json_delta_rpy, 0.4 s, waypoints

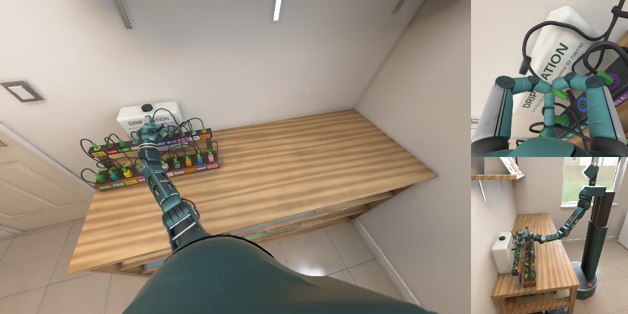R 779 213 231, 98 -3 -21, -21 0 -98, 6, tips 0 -7 133, 12 7 137, -12 7 137. Base. Camera 104 -18 710, 62 -15 -77, -24 -97 0

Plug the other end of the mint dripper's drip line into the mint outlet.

{"arm": {"position": {"x": 3.2, "y": 0.2, "z": -13.0}, "rotation": {"roll": 0.0, "pitch": 0.0, "yaw": -0.1}, "grip": 0.00, "thumb": {"thumb_x": 0.0, "thumb_y": 5.7, "thumb_z": -3.8}, "index": {"index_x": -19.9, "index_y": -11.0, "index_z": -16.2}, "middle": {"middle_x": 19.9, "middle_y": -11.0, "middle_z": -16.2}}}
